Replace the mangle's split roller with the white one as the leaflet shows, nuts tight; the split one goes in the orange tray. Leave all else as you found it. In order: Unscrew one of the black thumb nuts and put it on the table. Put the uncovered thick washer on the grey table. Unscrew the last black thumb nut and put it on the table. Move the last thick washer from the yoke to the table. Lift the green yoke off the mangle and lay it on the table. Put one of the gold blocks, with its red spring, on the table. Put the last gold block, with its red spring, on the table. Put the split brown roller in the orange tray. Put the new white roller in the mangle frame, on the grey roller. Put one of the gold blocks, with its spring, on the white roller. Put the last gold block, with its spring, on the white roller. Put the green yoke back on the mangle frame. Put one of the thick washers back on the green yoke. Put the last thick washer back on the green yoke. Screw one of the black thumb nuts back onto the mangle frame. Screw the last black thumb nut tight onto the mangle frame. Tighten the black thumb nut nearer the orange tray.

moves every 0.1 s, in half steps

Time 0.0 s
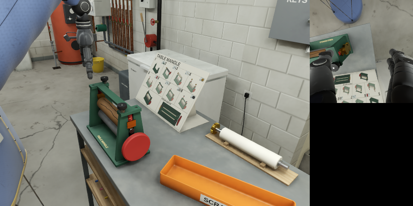C527 R424580493500600500470500595152t500408677i515590678m485590678e448480384

R498498500
R498494500
R498486500e502488502
R496472500e502474502
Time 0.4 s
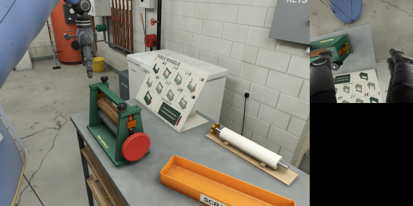C527 R424578493500600500470500595152t500408677i515590678m485590678e448479384

R496458500e502462502
R496450500e498458500
R498444502e496454500
R498450502e500458502
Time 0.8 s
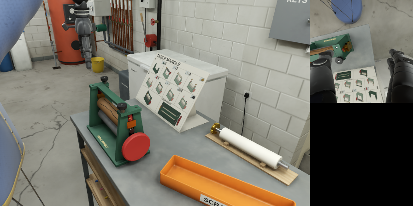C527 R424567493500600500470500595152t500408677i515590678m485590678e447469384

R498456500e502460502
R498458500e502460502
R496458500e502460502
R496456500e502460502
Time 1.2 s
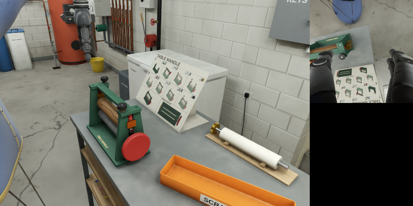C527 R424560493500600500470500595152t500408677i515590678m485590678e447461384

R496456500e502460502
R498458500e502460502
R498458500e502460502
R498458500e502460502
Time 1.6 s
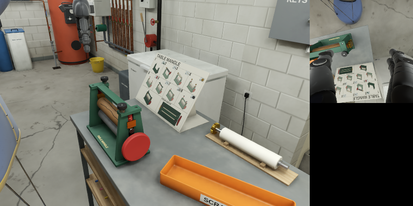C527 R424550493500600500470500595152t500408677i515590678m485590678e447452384

R496456500e502460502
R496460500e504462504
R496468502e507464505
R498480502e506476503
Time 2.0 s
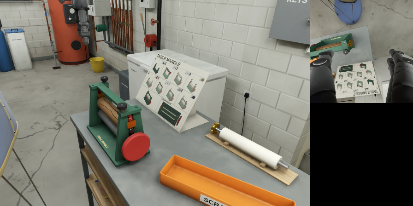C527 R424543493500600500470500595152t500408677i515590678m485590678e448443384

hold
hold
hold
R496496500
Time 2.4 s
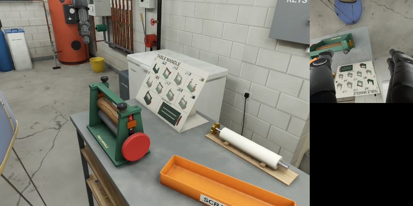C527 R424542493500600500470500595152t500408677i515590678m485590678e448442384

hold
hold
hold
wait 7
R509496489t500507500i500493500m500493500
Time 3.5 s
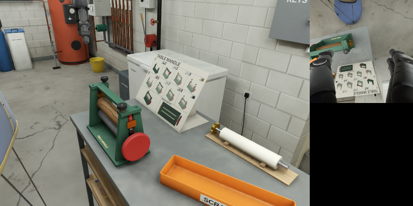C527 R424542493500600500470500595152t500408677i515590678m485590678e448442384

R522494480t500512500i500488500m500488500
R531494473t500511500i500489500m500489500
R535500468t500509499i500490499m500490499
R539512464t500507499i500489499m500489499
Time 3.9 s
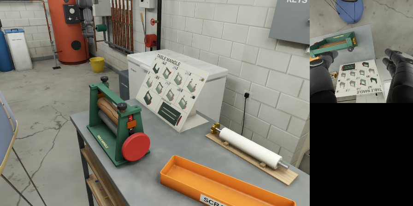C527 R431542487500600500470500595129t500423677i515575678m485575678e451442378

R544524461t500506500i500489500m500489500
R543536464t500506500i500488500m500488500e533516469
R539548468t500507500i500487500m500487500e534520474
R531558471t500508500i500488500m500488500
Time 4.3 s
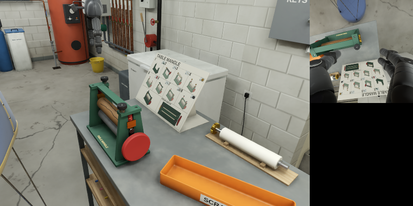C527 R441551479500600500470500595106t500431677i515560678m485560678e459446371

R528564475t500508500i500488500m500488500
R518570482t500509500i500488499m500488499
R511574489t500509500i500488494m500488494e535536507
R505572493t500510500i500488488m500488488e529534511
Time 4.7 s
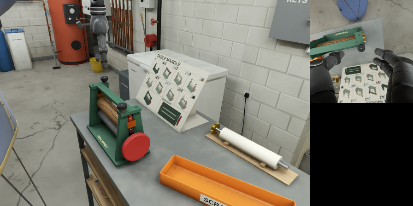C527 R445567475500600500470500595080t500441677i515544674m485544674e467453370

R502566496t500510500i500487484m500487484
R500552498t500510499i500491488m500491488
R500542498t500512492i500496494m500496494
R498528500t500512486i500499498m500499498
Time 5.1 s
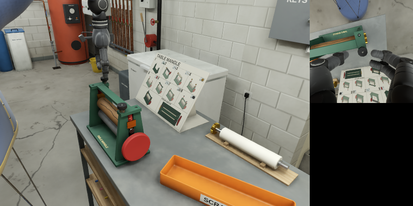C527 R446577475500600500470500595055t500456672i515533661m485533661e472459372

R496518502t500512484
R496508502t500509493i500498499m500498499
Rt500508502i500493497m500493497
R498500500t500497504i500499500m500499500
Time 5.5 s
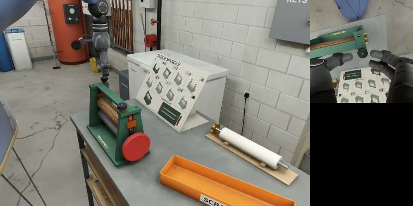C527 R446579475500600500470500595042t500467662i515531659m485531659e473461373

Rt500500497
Rt500504494i500498500m500498500
R496498502t500501495i500502501m500502501
hold
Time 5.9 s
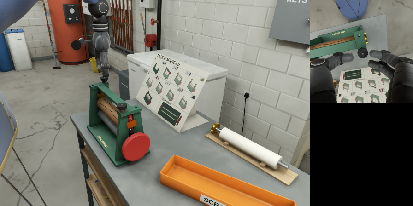C527 R446580475500600500470500595039t500468659i515530660m485530660e473461373

hold
R496496502
R494496503i500501500m500501500
hold
